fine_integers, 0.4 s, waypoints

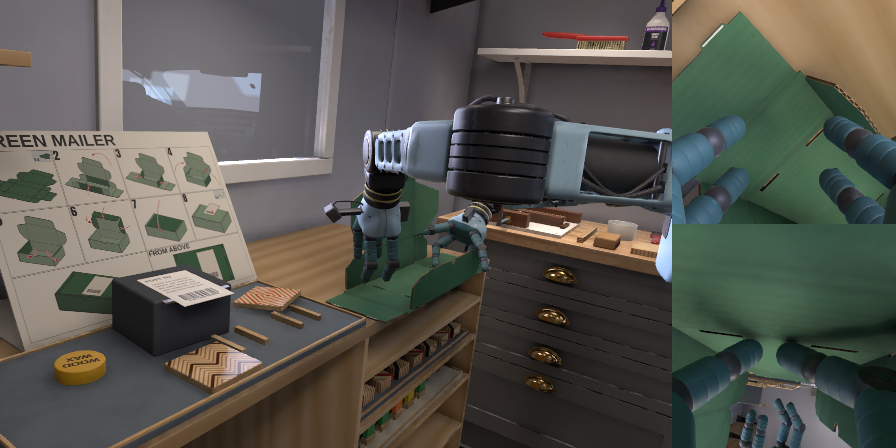R 510 -93 913, 9 80 -59, -99 0 -15, 8, tips 19 -20 131, 19 4 127, -19 89 117, -19 -98 109. L 530 182 958, 23 -32 -92, 70 -60 38, 45, tips 19 31 131, 19 -31 131, -19 -31 131, -19 31 131. Base. Camera 74 956 1226, 56 -80 -22, -81 -59 8
51031,-9281,91316,-16773,15617,6939,752,1906,-2005,13127,1857,367,12707,-1857,8929,11671,-1857,-9794,10927,52979,18192,95778,25069,11219,1085,4510,1856,3071,13094,1857,-3059,13101,-1857,-3056,13128,-1857,3091,13112,0,0,0

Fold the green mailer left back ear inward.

51137,-9374,89868,-16809,15700,6966,1978,1905,-2001,13130,1857,1605,13286,-1857,9034,11605,-1857,-9484,11259,56616,22289,93457,19541,17231,-4956,4493,1856,3051,13091,1857,-3046,13143,-1857,-3033,13106,-1857,3133,13168,7,-4,0
